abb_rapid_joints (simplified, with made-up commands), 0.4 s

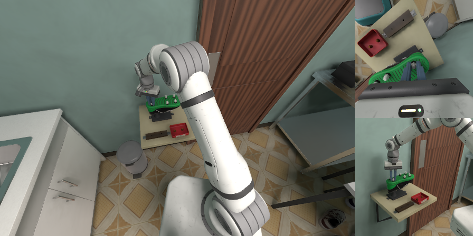R joints -40 43 82 -1 55 -133, 539 397 157, 0 -1 -100, 12 99 -1, 13. Torso joints 425. Camera -2 161 749, 60 9 -79, 15 -99 0
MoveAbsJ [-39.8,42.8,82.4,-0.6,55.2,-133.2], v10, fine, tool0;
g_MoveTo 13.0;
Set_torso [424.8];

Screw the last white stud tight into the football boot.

MoveAbsJ [-39.7,42.8,82.2,-0.3,55.5,-108.3], v10, fine, tool0;
g_MoveTo 7.0;
